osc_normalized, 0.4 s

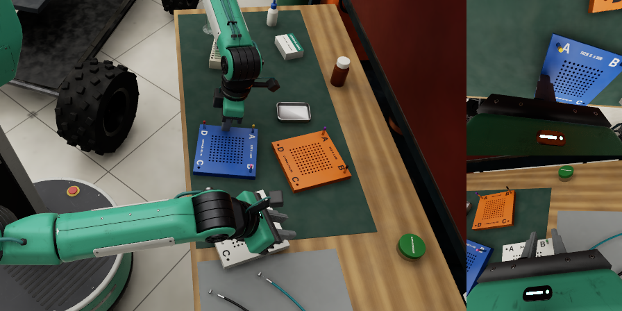R 766 244 945, 38 64 -66, 85 -52 -1, 30. L 477 417 890, -11 -9 -99, 63 -77 0, 0. Camera 926 -186 1756, -35 50 -80, 79 62 4

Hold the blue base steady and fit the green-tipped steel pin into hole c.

[0.012, 0.003, -0.061, 0.094, -0.049, 0.271, 0.46, 0.000, 0.000, 0.000, 0.000, 0.000, 0.000, 1.00]
